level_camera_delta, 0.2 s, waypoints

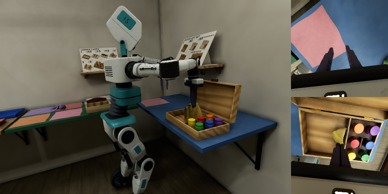R 286 292 921, 0 100 -1, 33 -1 -94, 2. L 178 294 1546, 0 100 0, 100 0 -1, 43. Base. Camera 1234, -2 23 97, 100 8 0

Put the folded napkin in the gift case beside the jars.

R497513509500500500498 L500500500
